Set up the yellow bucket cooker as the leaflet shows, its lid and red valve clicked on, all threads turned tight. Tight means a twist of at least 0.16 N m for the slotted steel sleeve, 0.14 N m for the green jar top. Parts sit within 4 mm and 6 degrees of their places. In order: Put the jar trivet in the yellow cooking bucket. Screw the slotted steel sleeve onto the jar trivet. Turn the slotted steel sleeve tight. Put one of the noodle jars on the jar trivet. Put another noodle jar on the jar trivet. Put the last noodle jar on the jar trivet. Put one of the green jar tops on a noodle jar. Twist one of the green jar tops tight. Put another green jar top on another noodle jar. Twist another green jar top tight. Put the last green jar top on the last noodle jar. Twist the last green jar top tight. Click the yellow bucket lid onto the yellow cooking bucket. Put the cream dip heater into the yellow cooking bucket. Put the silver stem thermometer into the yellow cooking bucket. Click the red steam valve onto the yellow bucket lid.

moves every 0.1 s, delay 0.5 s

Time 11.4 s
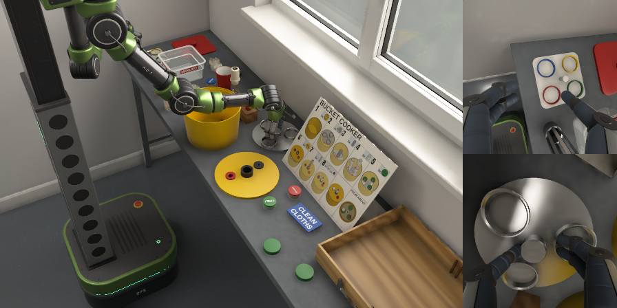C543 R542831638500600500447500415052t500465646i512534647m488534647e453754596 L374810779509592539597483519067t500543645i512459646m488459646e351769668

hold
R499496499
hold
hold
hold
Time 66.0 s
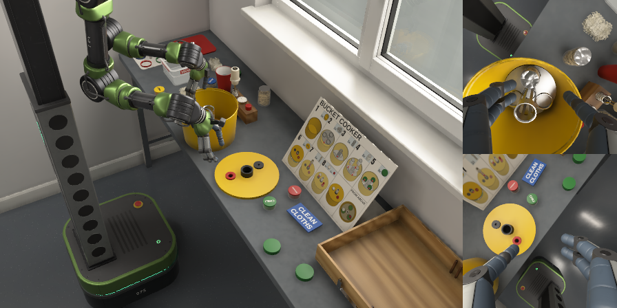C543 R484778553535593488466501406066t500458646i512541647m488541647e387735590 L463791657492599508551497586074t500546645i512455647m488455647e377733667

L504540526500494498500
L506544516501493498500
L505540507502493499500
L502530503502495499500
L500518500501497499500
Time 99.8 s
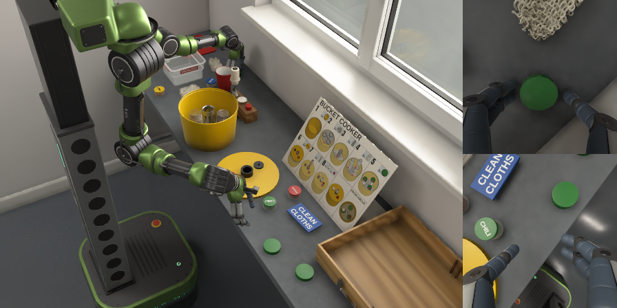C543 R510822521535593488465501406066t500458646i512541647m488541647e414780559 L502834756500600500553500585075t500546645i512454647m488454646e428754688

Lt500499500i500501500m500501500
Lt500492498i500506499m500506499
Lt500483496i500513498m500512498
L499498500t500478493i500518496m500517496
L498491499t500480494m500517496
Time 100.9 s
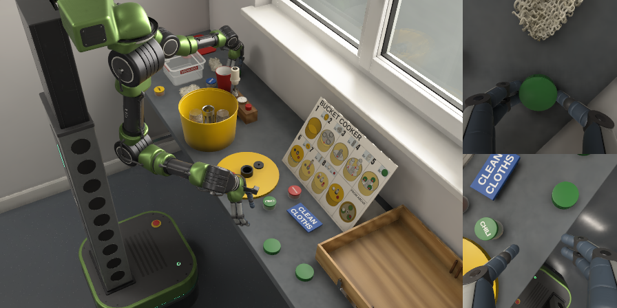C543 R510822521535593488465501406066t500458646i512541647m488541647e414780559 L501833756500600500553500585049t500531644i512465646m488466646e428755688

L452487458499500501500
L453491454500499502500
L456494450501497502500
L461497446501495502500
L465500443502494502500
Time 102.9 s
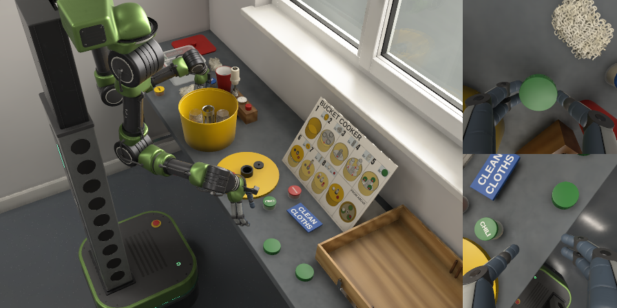C543 R510822521535593488465501406066t500458646i512541647m488541647e414780559 L465826695500600500540500591049t500531644i512465646m488466646e379782646

R499479499e500481500 L499478499e500481500
R499471500e501476500 L499471499e500476500
R499468500e501474499 L499469499e501474500
R499469500e501474499 L500470500e501474500
R499474500e500474500 L500473500e500474500
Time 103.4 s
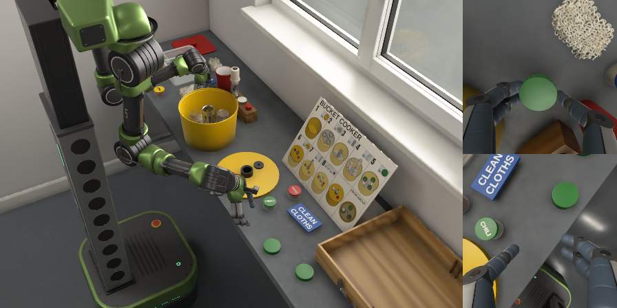C543 R510821521535593488465501406066t500458646i512541647m488541647e414780559 L465826695499600500540501591049t500531644i512465646m488466646e379782646

R499474500e500474500 L500474500e500474500
R499475500e500474500 L499475500e499474500
R499475499e500474500 L499475500e499474500
R499480499e500474500 L498479500e498474499
R499487500e500481500 L499487500e499482499
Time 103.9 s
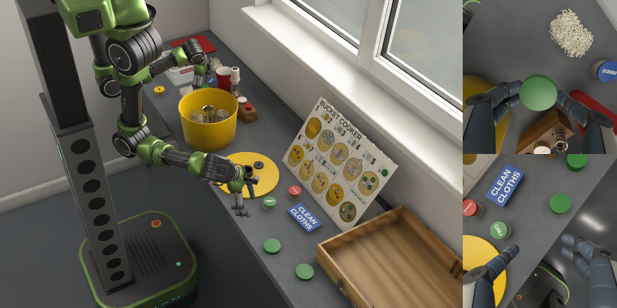C543 R510809521535593488465501406066t500458646i512541647m488541647e414770559 L465813695500600500540500591049t500531644i512465646m488466646e380772646

hold
R499498500
hold
hold
L497489491500499500500
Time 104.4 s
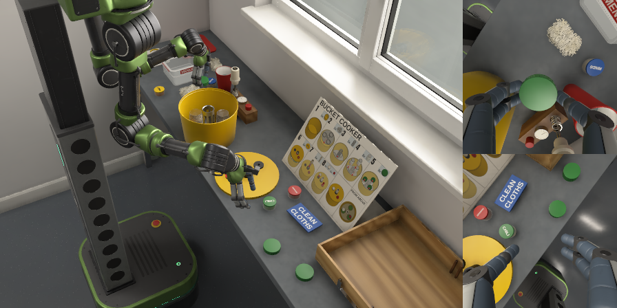C543 R510799521535593488465501406066t500458646i512541647m488541647e414759559 L465803695500600500541500591049t500531644i512465646m488466646e380761646

L495479481500498500500
L494468470500497500500
L494463462500496500500
L494466455500496500500
L494474449500495500500
L494485444500495500500
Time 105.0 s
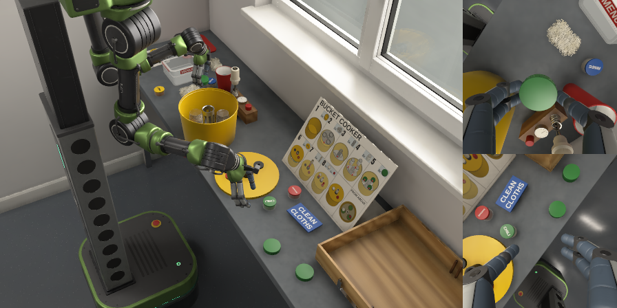C543 R510798521535593488465501406066t500458646i512541647m488541647e414756559 L465802695499600500540501592049t500531644i512465646m488466646e379758646

L494494441500495500500
L494503441500495500500
L494509446499496500500
L495515459499496500500
L496520472
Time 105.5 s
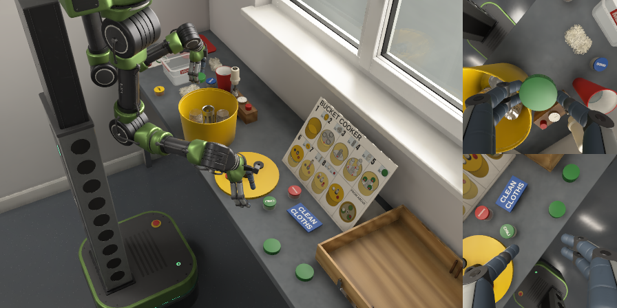C543 R510798521535593488465501406066t500458646i512541647m488541647e414756559 L463789678500600500535500594049t500531644i512465646m488466646e376758645

L497523485500498501500
L498522494
L499515499
L499507500499500500500
hold
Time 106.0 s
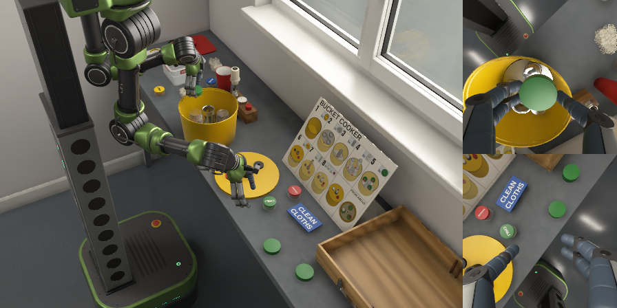C543 R510798521535593488465501406066t500458646i512541647m488541647e414756559 L460790655500600501528499596049t500531644i512465646m488466646e373758646

hold
hold
hold
hold
hold
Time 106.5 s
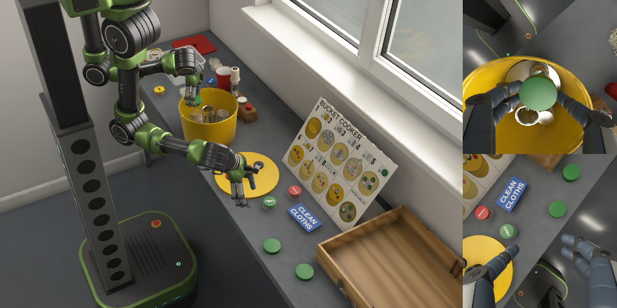C543 R510798521535593488465501406066t500458646i512541647m488541647e414756559 L460797651499600501527499596049t500531644i512465646m488466646e372758646

L499499501
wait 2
L499500500
hold
L499502500
L499511500499500500500
L500522501498499500500
L500532501
L500535501
L499530500
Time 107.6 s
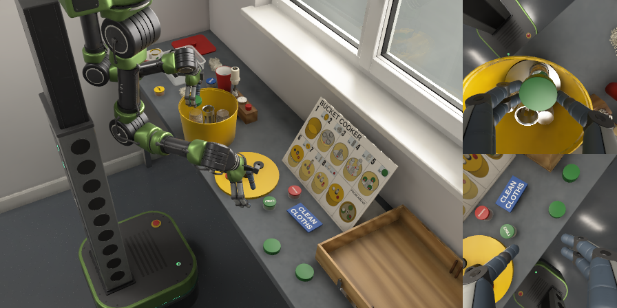C543 R510798521535593488465501406066t500458646i512541647m488541647e414756559 L460797651500600500527500596049t500531644i512465646m488466646e371758646

L499522500500503500500
L499512499500517500500
L500505499500532500500
R499500500 L499503499500543500500
L499503500500545500500
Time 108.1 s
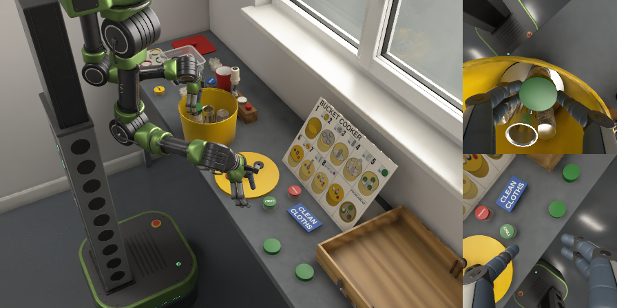C543 R510798521535593488465501406066t500458646i512541647m488541647e414756559 L460809652499600498526502597049t500531644i512465646m488466646e371758646

L498503500500533499500
hold
L498502500501506499500
hold
hold
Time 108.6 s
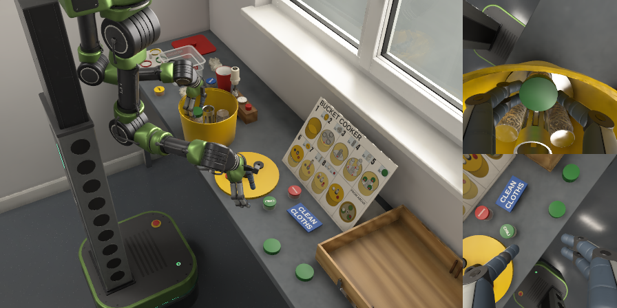C543 R510798521535593488465501406066t500458646i512541647m488541647e414756559 L461812651498600498559502580049t500532644i512466646m488466646e366758646

Lt500485497i500514497m500514497
Lt500495499i500505499m500505499
Lt500501500i500499500m500499500
Lt500502500i500498500m500498500
L499502501t500502500i500497500m500497500
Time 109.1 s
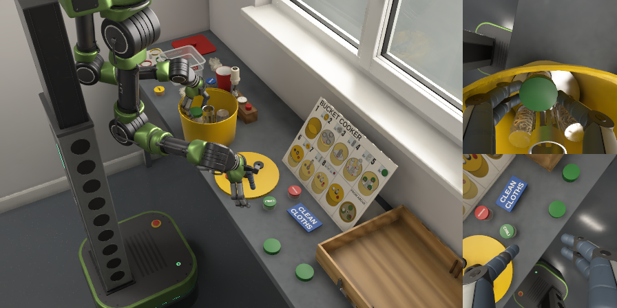C543 R510798521535593488465501406066t500458646i512541647m488541647e414756559 L461812651498600499575502566049t500532645i512466646m488467646e362757646

L499501501t500503500i500496500m500496500
Lt500503500
Li500499500
Lt500503500
Lt500503501
L499498500m500500501
L499494500i500500501
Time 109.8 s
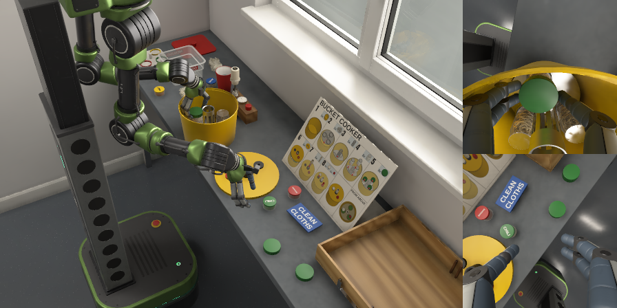C543 R510798521535593488465501406066t500458646i512541647m488541647e414756559 L460813651499600499575501566056t500535645i512462646m488463646e362757646

L499489500
L499485500
L499484499
L499488499
hold
hold
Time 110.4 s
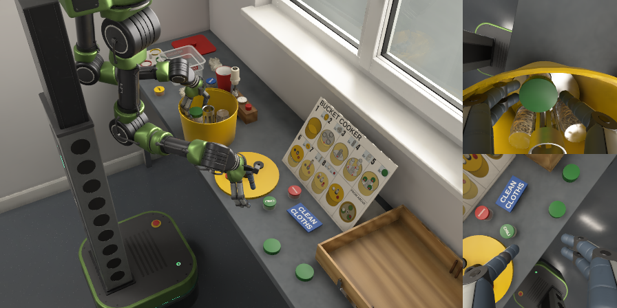C543 R510798521535593488465501406066t500458646i512541647m488541647e414756559 L460812651499600500575501566062t500540646i512461646m488461647e362757646

hold
hold
L500499501500493500500t500492500i500508500m500508500
L499499501500485500500t500488500i500512500m500512500
L499499500500475500500t500488500i500512500m500512500
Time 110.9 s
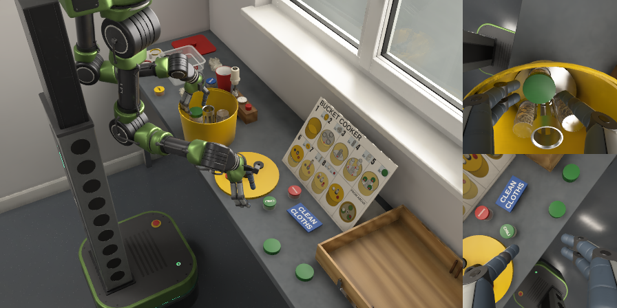C543 R510798521535593488465501406066t500458646i512541647m488541647e414756559 L460807651499600500575501566062t500540646i512461647m488461647e362757646

L499500500501468500500t500488500i500513500m500513500
L499500500501464500500t500488500i500513500m500513500
L500500500501463500500t500488496i500510497m500510497
L499500499501463500500t500497500i500504500m500503500
L499499499501464499500t500490497i500508498m500508498
L499500500501468499500t500477489i500519493m500519493
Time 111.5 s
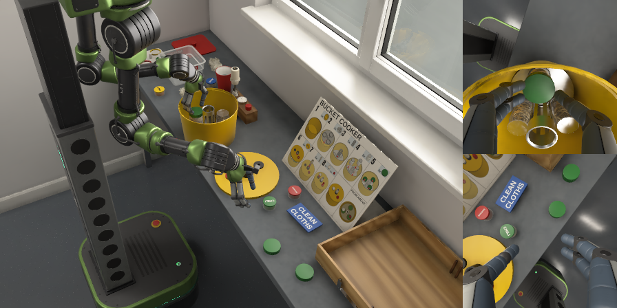C543 R510798521535593488465501406066t500458646i512541647m488541647e414756559 L460807651499600499565502576043t500530646i512471647m488471647e364757646

L499500500501474500500t500496499i500504499m500504499
L499504500500484500500t500509504i500494502m500494502
L499507500500495500500
L499507500500512500500
L499504500500528500500
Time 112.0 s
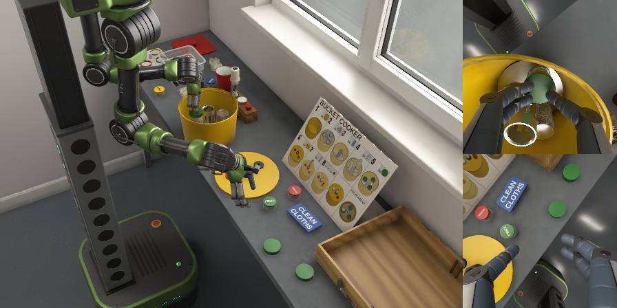C543 R510798521535593488465501406066t500458646i512541647m488541647e414756559 L460807651500600500515500599017t500517644i512483646m488483646e372758646

L499504500500546500500
L499504500500559500500t500505502i500496502m500497502
L499504500500566500500m500496502
L499504500500567500500t500506502i500496502
L499504500500560499500t500506503i500495502m500495502
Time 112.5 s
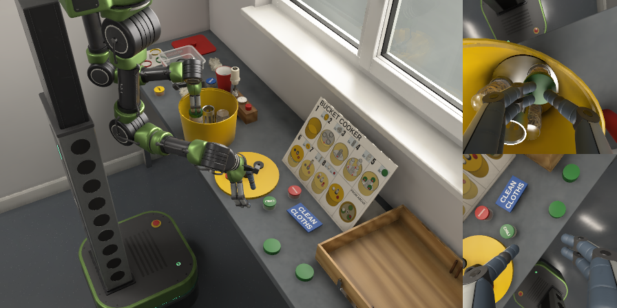C543 R510798521535593488465501406066t500458646i512541647m488541647e414756559 L460808651500600501496499600012t500515644i512486645m488486645e376758645

L500504501500550499500t500507503
L500500501500532499500i500495502m500495502
L500497501500514499500t500508503i500495502m500495502
L500496501500492499500i500496501
L499498501500473500500
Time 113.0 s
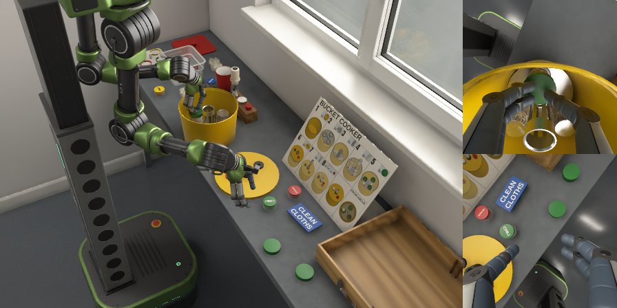C543 R510798521535593488465501406066t500458646i512541647m488541647e414756559 L460808651499600500570501571012t500515644i512486646m488486646e363757646

L499499500500455500500t500501500i500502499m500502499
L499499500501442500500t500497499
L499499500501435500500t500496498i500503499
L500499500501433500500t500496498
L500499500501440500500
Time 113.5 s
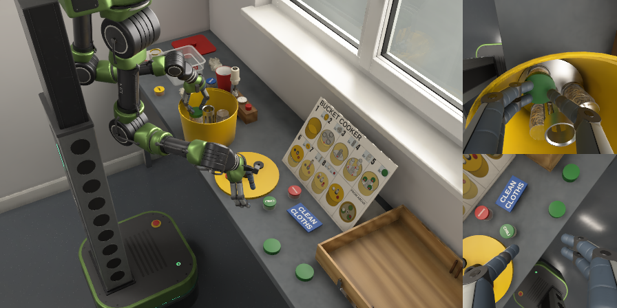C543 R510798521535593488465501406066t500458646i512541647m488541647e414756559 L460808651500600500593500537023t500521647i512481648m488481648e358756645

L500499500501451500500
L499503500501470500500
L499507500500488500500
L499507500500509500500
L499505501500527500500m500501500
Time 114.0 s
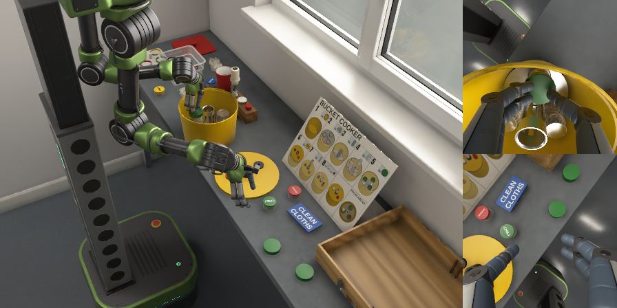C543 R510798521535593488465501406066t500458646i512541647m488541647e414756559 L460808651500600500536500593019t500519646i512483647m488483647e368758646

L499505501500546501500
L499505501500559501500
L499505500500567500500t500500501
L499505500500568499500t500496499i500503499m500503499
L499505500500561499500t500490496i500508497m500508497
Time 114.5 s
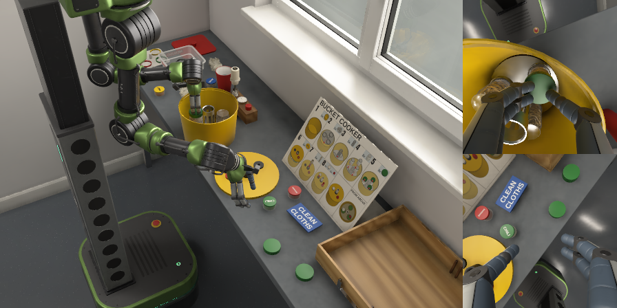C543 R510798521535593488465501406066t500458646i512541647m488541647e414756559 L460808651501600501496499600018t500518645i512484646m488483646e376758645

L499504500500549499500t500485494i500512496m500512496
L500500500500532499500t500488495i500509497m500509497
L501494501500514498500t500496499i500503500m500503500
L501493501500492499500t500513506i500490504m500490504
L499495500500473500500m500490504
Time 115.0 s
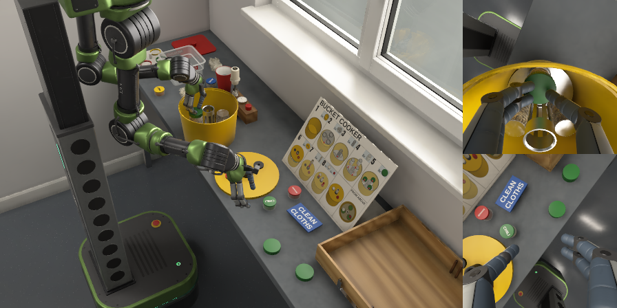C543 R510798521535593488465501406066t500458646i512541647m488541647e414756559 L461808651500600500570500571017t500517645i512484646m488483646e363757646

L499498500500467500500
L499499500501477499500t500504501
Li500499500m500499500
L499500500500497500500
hold
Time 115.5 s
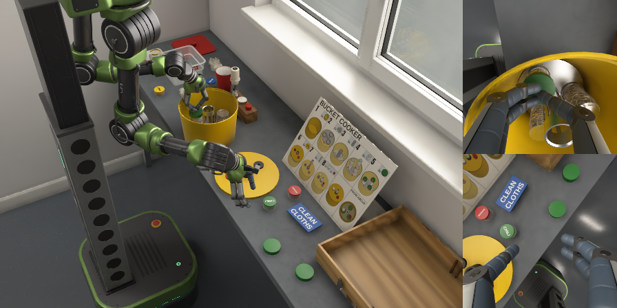C543 R510798521535593488465501406066t500458646i512541647m488541647e414756559 L461808651500600500593500537000t500507642i512491644m488491644e358756645

hold
L499500500500493500500
L499499500500484500500
L499499500500474500500
L499500500500468500500
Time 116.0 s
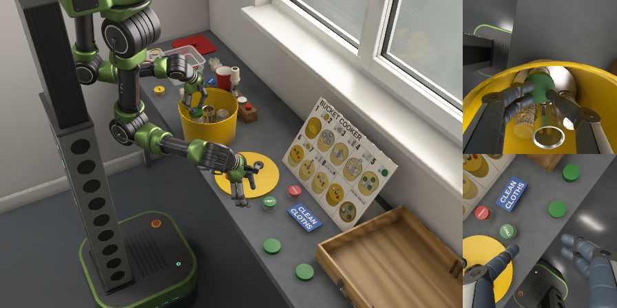C543 R510798521535593488465501406066t500458646i512541647m488541647e414756559 L460808651501600500578499563017t500518646i512484647m488484647e360757646

L500500500500464500500
L499500500500463500500
L500499500500463501500
L499500500500464501500
L499500500500468501500
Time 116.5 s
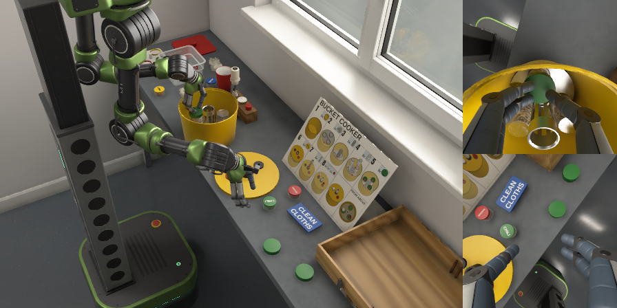C543 R510798521535593488465501406066t500458646i512541647m488541647e414756559 L460808651500600500567500575017t500518646i512484647m488484647e363757647

L499500500500474500500
L499503500500483500500
L499507500500494500500
L499507500500511501500
L499506500500529500500
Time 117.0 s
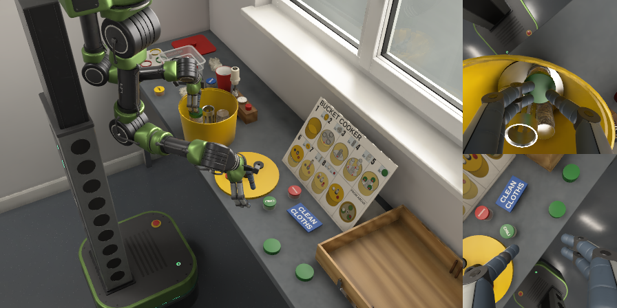C543 R510798521535593488465501406066t500458646i512541647m488541647e414756559 L460808651500600500518500598017t500518646i512484647m488484647e372758646

L499506500500546500500
L499506500500559500500
L499506500500566500500
L499506500500568500500
L499506500500561499500
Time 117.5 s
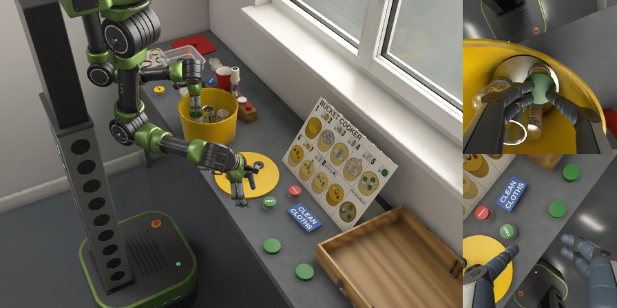C543 R510798521535593488465501406066t500458646i512541647m488541647e414756559 L460808651500600500497500600017t500517645i512484646m488484646e375758645

L500505500500550499500t500501501
L500501500500532499500
L500498501500514499500
L500497501500492500500
L499497501500473500500t500502501
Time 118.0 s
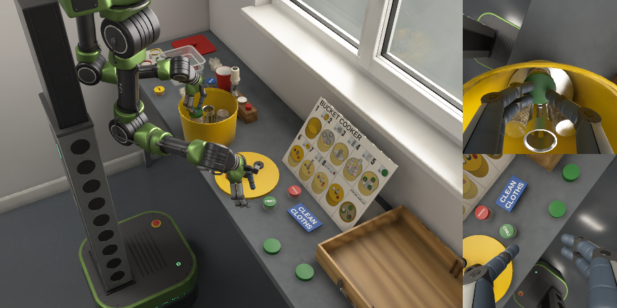C543 R510798521535593488465501406066t500458646i512541647m488541647e414756559 L461809651499600500572501570017t500517645i512483646m488483646e363757646

L499498500500455500500t500501500
L499499500500442500500t500499500
L499499500501435500500t500499500
L500499500501433500500
L500499500501440500500
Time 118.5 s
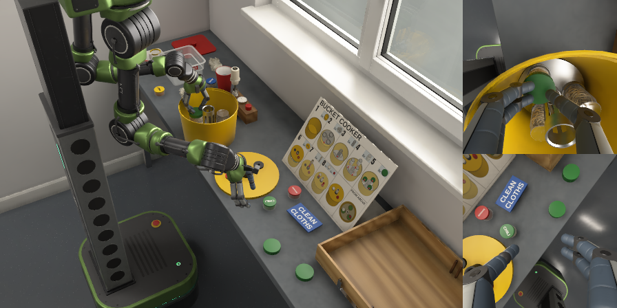C543 R510798521535593488465501406066t500458646i512541647m488541647e414756559 L461808651500600500594500535017t500518646i512483647m488483647e358756645

L500500500501451500500
L499503500501469500500
L499507500500488500500
L498506500500509501500
L498506500499528501500t500501500
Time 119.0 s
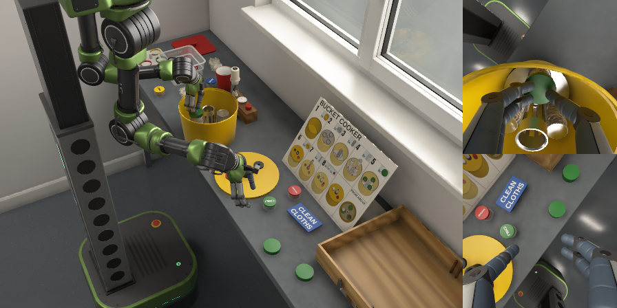C543 R510798521535593488465501406066t500458646i512541647m488541647e414756559 L460808651500600499538501593017t500518646i512483647m488483647e368758646

L499506500499546501500
L499506500499559500500
L499506500500567500500
L499506500500568499500
L499506500500561499500
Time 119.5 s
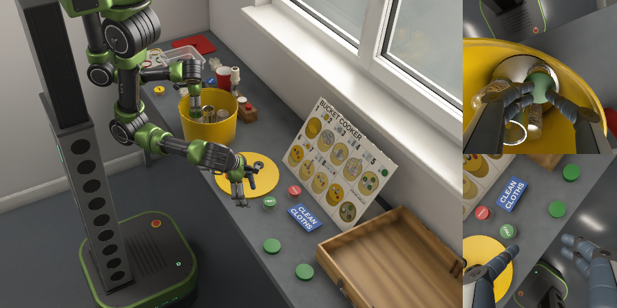C543 R510798521535593488465501406066t500458646i512541647m488541647e414756559 L461809651500600500498500600017t500517645i512483646m488484647e375758645

L499505500500550499500
L499501501500532499500t500502501
L499498501500514499500
L499497501500492499500
L500497501500473500500t500502501
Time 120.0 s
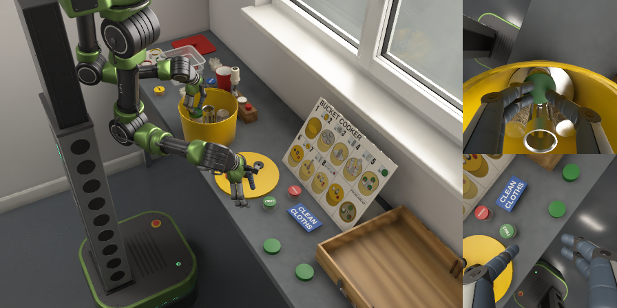C543 R510798521535593488465501406066t500458646i512541647m488541647e414756559 L461809651499600500572501570017t500517645i512483646m488483646e363757646

L499498500500455500500t500500501
L499499500500442500500t500499500
L500499500501435499500
L500499501501434500500
L500499501501440500500
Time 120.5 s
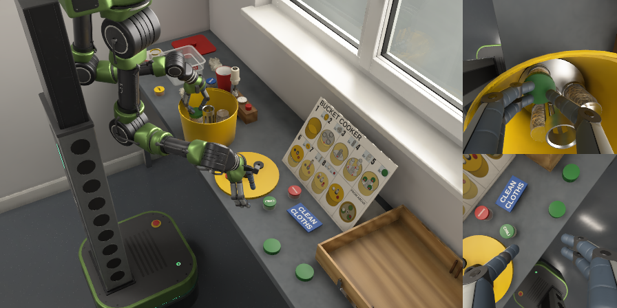C543 R510798521535593488465501406066t500458646i512541647m488541647e414756559 L460809651500600500594500535018t500518646i512483647m488484647e358756645

L500499500501451500500
L499499500501469500500
L499499500
hold
hold
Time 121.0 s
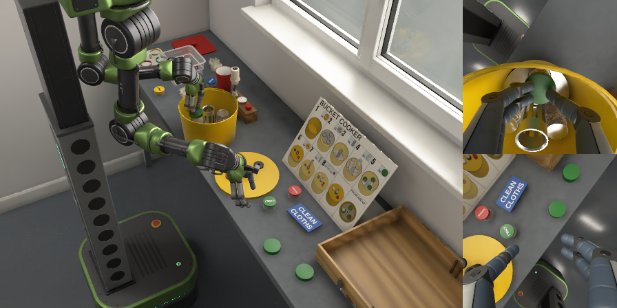C543 R510798521535593488465501406066t500458646i512541647m488541647e414756559 L460808651500600499538501592018t500518646i512483647m488484647e368758646

hold
L499504500
L499508500499502500500
L499507500499514500500
L499506499499529500500
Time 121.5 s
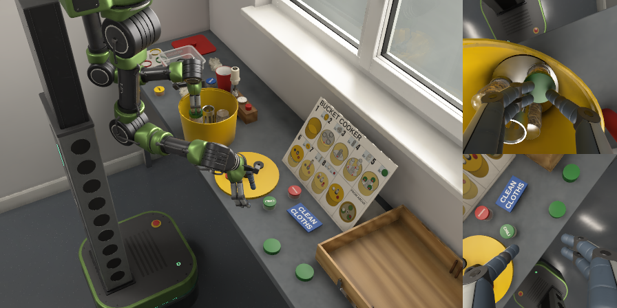C543 R510798521535593488465501406066t500458646i512541647m488541647e414756559 L460808651500600501494499600017t500518646i512483647m488484647e376758645

L499506499500546500500
L499506499500558500500
L499506499500566500500
L499506499499567500500
L499506500500560500500
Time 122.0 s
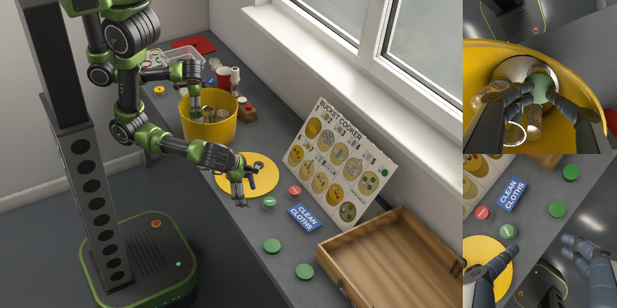C543 R510798521535593488465501406066t500458646i512541647m488541647e414756559 L460809651500600500498500600017t500517645i512483646m488484647e375758645

L499505500500549499500
L500501500500531499500
L499498500499513499500m500499501
L499497500499486500500t500502501
L499498500500466500500m500499500
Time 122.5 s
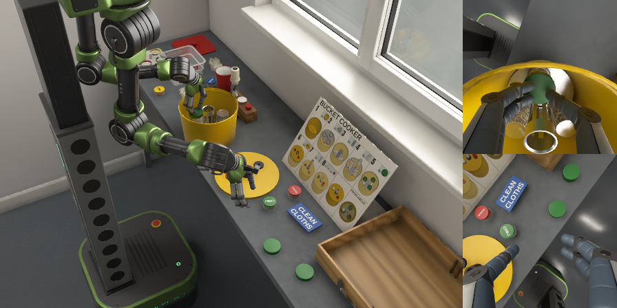C543 R510798521535593488465501406066t500458646i512541647m488541647e414756559 L461809651499600500572500569017t500517645i512483646m488484646e363757646

L500498500500468500500t500501500
L500498500501481499500
L500499500t500499500
hold
hold
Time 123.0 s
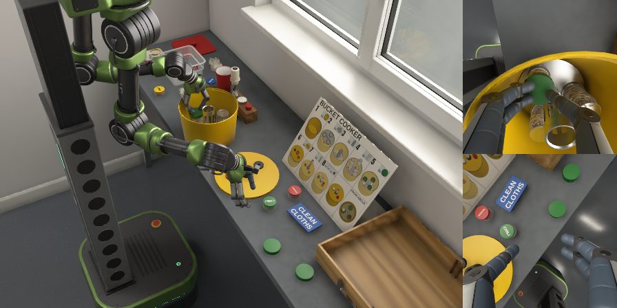C543 R510798521535593488465501406066t500458646i512541647m488541647e414756559 L460809651500600500593500537017t500517646i512483647m488483647e358756645

L499500500500491500500t500504500i500496500m500496500
L499500500499483500500t500513500i500488500m500488500
L499500500499476500500t500521500i500480500m500480500
L499500500500475500500t500518500i500481500m500482500
L499500500500474500500i500488500m500488500
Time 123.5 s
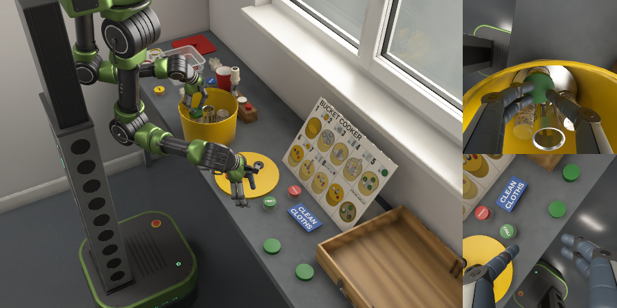C543 R510798521535593488465501406066t500458646i512541647m488541647e414756559 L461808651500600500578499562017t500518646i512483647m488483647e361757646

L499500501500474500500
L499500501500474501500
L499500500500476501500
L499504500500483501500
L499507500501491500500
